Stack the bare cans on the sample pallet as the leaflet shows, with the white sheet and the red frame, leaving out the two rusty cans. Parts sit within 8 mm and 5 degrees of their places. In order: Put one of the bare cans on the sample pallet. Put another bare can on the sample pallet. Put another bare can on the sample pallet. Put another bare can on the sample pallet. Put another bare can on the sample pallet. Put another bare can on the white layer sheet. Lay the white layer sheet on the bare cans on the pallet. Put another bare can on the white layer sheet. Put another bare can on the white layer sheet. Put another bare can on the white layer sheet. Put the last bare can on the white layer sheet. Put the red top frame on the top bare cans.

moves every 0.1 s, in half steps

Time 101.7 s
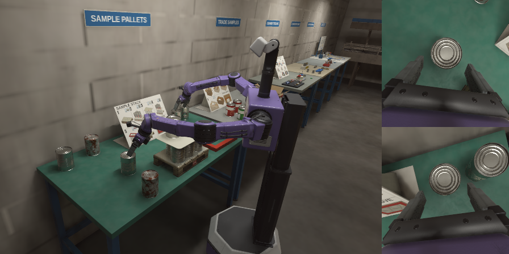C525 R487676716466589531568500573094e588608700 L430676541454588511522500597094e520613483

hold
hold
R491516507
R483536515
R474562524
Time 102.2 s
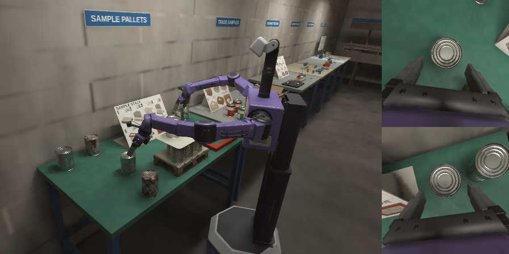C525 R486678717466589531568500573094e585608699 L431676541454588511522500597094e520613483

R469576529500500502500
R469578529
R474568526
R480550518
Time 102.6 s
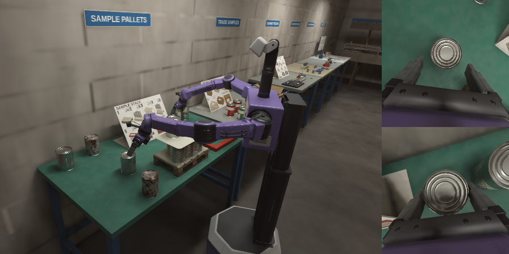C525 R481691722466589531568500573094e577612696 L430676541454588511522500597094e520613483

R487536513
R493520507
hold
hold
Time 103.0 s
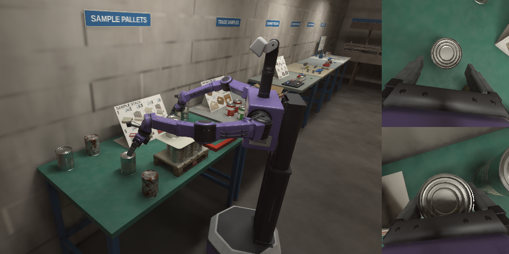C525 R479696723466589531568500573094e574615694 L430676541454588511522500597094e520613483

R500500500
hold
R500500500500500500460
R500500500500500500460
R500498500500500500460
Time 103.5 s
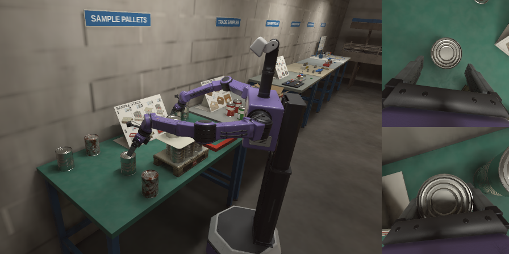C525 R479696723466589531568500573088e574615694 L430676541454588511522500597094e520613483

R500500498500500500490
R500492498500500500490
R500478498500500500490
R505462486
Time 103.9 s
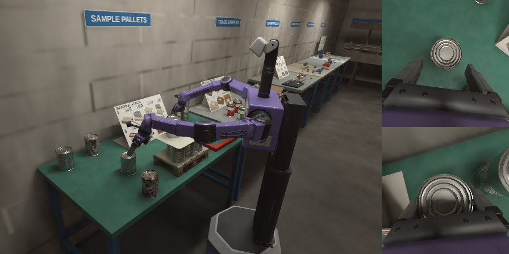C525 R479695723466589531568500573089e575615695 L430676542454588511522500597094e520613483

R513450469500500500500
R525440442e536476519
R533432421e544472520
R537424403500494500500
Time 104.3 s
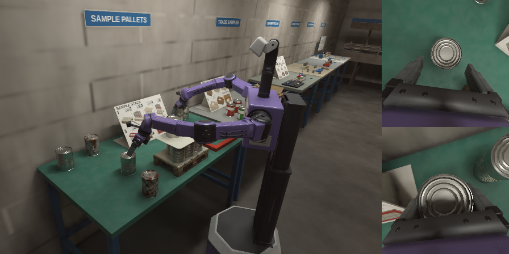C525 R483686714466589531568500573089e580610697 L430676541454588511522500597094e520613483

R538422393500484500500
R538422387500476500500
R536422385500470500500
R534424383500466500500
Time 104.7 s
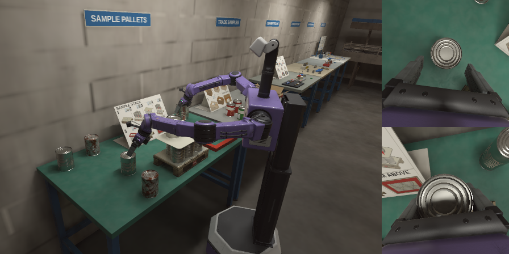C525 R489674697463589527559500581089e589605700 L430676541454588511522500597094e520613483

R532424382500462500500
R529426378500462500500e522488504
R523428376500460500500
R519432373500460500500
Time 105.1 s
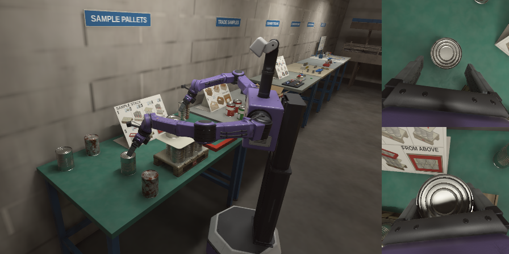C525 R495661673457589517537500593089e593603701 L430676541454588511522500597094e520613483

R513434371500460500500
R510438368500460500500
R506440364500458500500
R504444364500458500500e456468474
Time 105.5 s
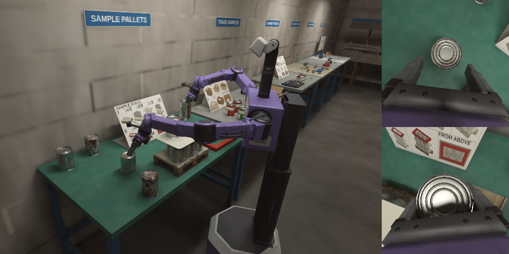C525 R496651651455589506513499599089e589596698 L430676541454588511522500597094e520613483

R502446364500458502500e452468470
R504452362498460502500
R506456362498460502500
R507466358498462500500
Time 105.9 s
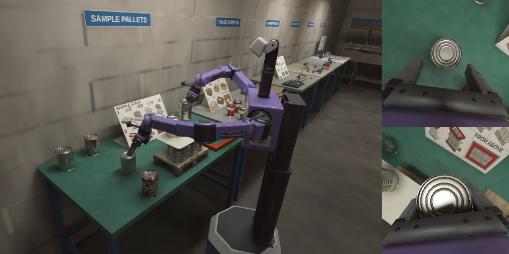C525 R497644627454589495489500599089e581590692 L430676541454588511522500597094e520613483

R507478358500462500500e436472446
R506490364500466500500e435480444
R505500380500470502500
R505504402498476502500
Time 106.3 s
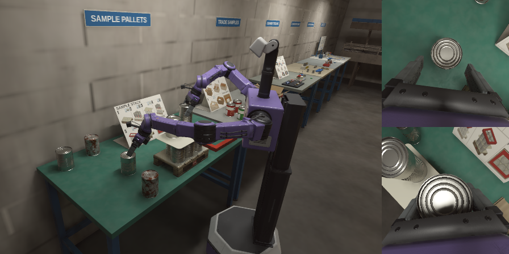C525 R497643605456589486470500595089e570586683 L430676541454588511522500597094e520613483

R505504426498482502500
R504502452
R502498476500494500500
hold
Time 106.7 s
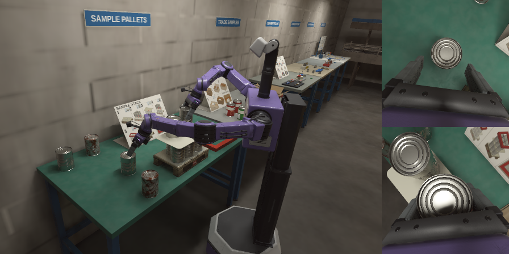C525 R498644597457589483464500593089e565585677 L430676541454588511522500597094e520613483

hold
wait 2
R502496498
R499504494 L496508502
R491516487 L488526505
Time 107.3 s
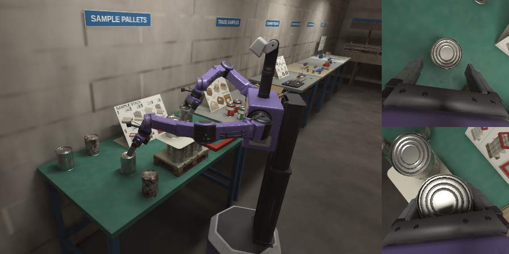C525 R497644596457589483463500593089e564585677 L430676541454588511522500597094e520613483

R486526481 L475550510
R482528478 L465570511e484542547
R485522483 L461578513e483550555
R491516487 L463572511
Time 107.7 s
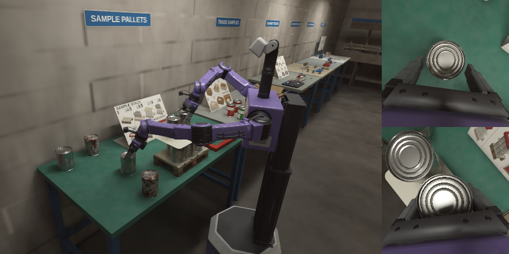C525 R495649593457589483463500593089e560587674 L426685543454588511522500597094e517619491

R497506494 L469556509
R500504496 L480542504
R502500498 L488528503
hold
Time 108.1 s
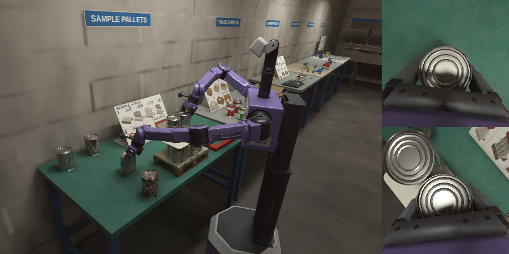C525 R494651592457589483463500593089e559587673 L420695544454588511522500597094e516625498

L498504500
hold
hold
R502500500500500500510 L502498500500500500460
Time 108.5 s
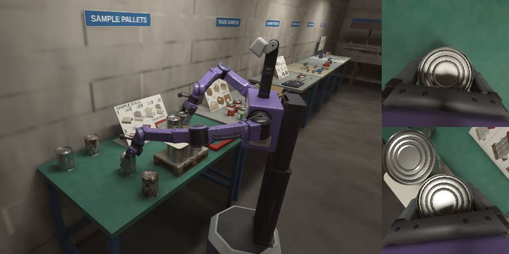C525 R494651592457589483463500593089e559587673 L420696544454588511522500597090e516625499

L502498500500500500460
L502500500500500500490
L502500500500500500490
R506490503 L502492500500500500490
R514474505e511494511 L502476500
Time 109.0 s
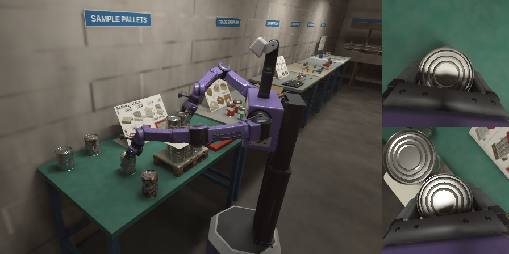C525 R494651592457589483463500593094e559587673 L420696544454588511522500597089e516625499

R525448510e523484516 L508460499
R539424515e534474521 L522442496
R544414520 L545428492
R544422526 L563412488e521452422
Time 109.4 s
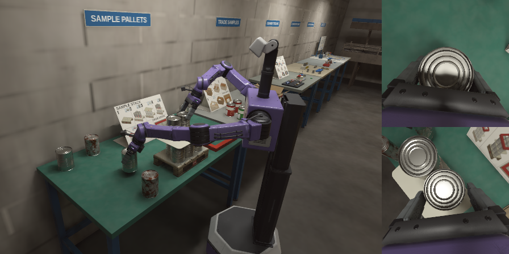C525 R499640594457589483463500593094e565583676 L423689544454588511522500597089e517620493

R534444545 L574400484500502500500
R526466573 L580396485500506500500
R519488602500502500500 L583392487500512500500
R513506622500506500500 L587392490500514500500
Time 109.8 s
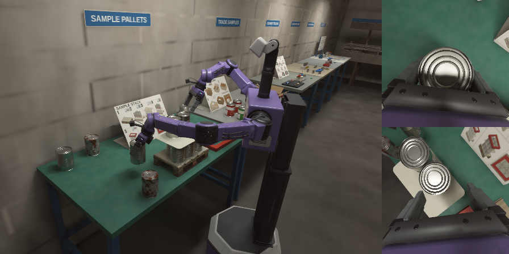C525 R504632605457588483463500593094e574583685 L436672541454588512525500597089e523611478

R510520631500512500500e570552568 L589392492500516500500e548464434
R504530633502520498500e569554560 L591394494500518498500e545472440
R500536633502526498500e566554552 L593400498500518498500
R498540632502530498500e565550542 L596406502500520498500
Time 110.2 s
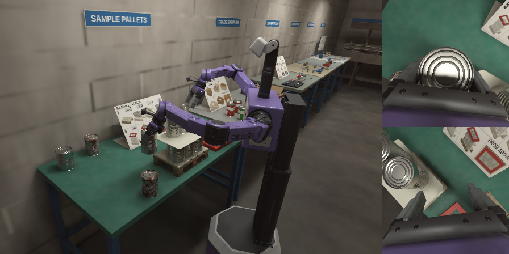C525 R505636628455589487473500596094e587592696 L452655540456588517535500594089e531606467

R498540634500532500500 L605416511500520500500
R498542634500534500500 L614428522500520500500
R498544634500534500500 L621446535500518500500
R496544632502536500500 L623466545500518500500
